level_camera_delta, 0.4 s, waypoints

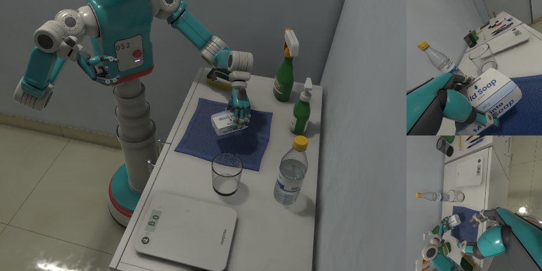R -208 530 728, 98 9 18, 2 86 -51, 30, tips 10 11 82, 15 51 83, 4 50 82, -7 27 44, -14 26 39. L 82 715 747, -28 93 -23, -31 14 94, 60, tips 10 5 82, 14 -66 83, 2 -63 83, -9 -62 80, -19 -70 66. Camera 809, 0 72 69, 100 -1 0

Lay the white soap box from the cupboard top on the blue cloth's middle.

R503505506531514503501t500500500i500500500m500500500r500500500l500500501 L483520471500536500485t500479502i500512502m500511499r500506501l500500500
